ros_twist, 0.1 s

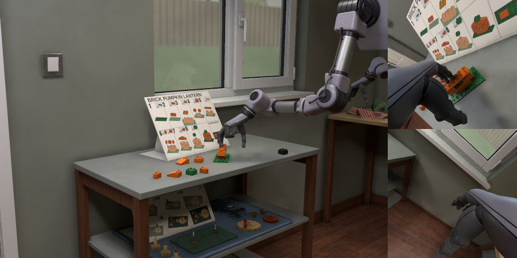R 365 -428 198, 0 0 -100, 100 0 0, 96, tips 15 -12 123, 26 105 124, 5 106 125, -16 106 122, -40 102 103. L 421 476 70, -9 13 -99, -76 -65 -1, 80, tips 15 1 124, 25 -94 126, 5 -95 125, -11 -40 66, -27 -38 59. Base. Camera -871 1781 477, 75 -63 -18, -64 -77 0

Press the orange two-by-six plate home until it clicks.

right_twist: {linear: {x: 0.000, y: 0.000, z: 0.000}, angular: {x: 0.00, y: 0.00, z: 0.00}}
right_gripper: {position: 0.096}
right_thumb: {thumb_x: 0.000, thumb_y: 0.000, thumb_z: 0.000}
right_index: {index_x: 0.000, index_y: 0.000, index_z: 0.000}
right_middle: {middle_x: 0.000, middle_y: 0.000, middle_z: 0.000}
right_ring: {ring_x: 0.000, ring_y: 0.000, ring_z: 0.000}
right_little: {little_x: 0.000, little_y: 0.000, little_z: 0.000}
left_twist: {linear: {x: -0.024, y: -0.014, z: -0.062}, angular: {x: 0.00, y: 0.00, z: 0.00}}
left_gripper: {position: 0.080}
left_thumb: {thumb_x: 0.000, thumb_y: 0.000, thumb_z: 0.000}
left_index: {index_x: 0.000, index_y: 0.000, index_z: 0.000}
left_middle: {middle_x: 0.000, middle_y: 0.000, middle_z: 0.000}
left_ring: {ring_x: 0.000, ring_y: 0.000, ring_z: 0.000}
left_little: {little_x: 0.000, little_y: 0.000, little_z: 0.000}
cmd_vel: {linear: {x: 0.000, y: 0.000}, angular: {z: 0.00}}
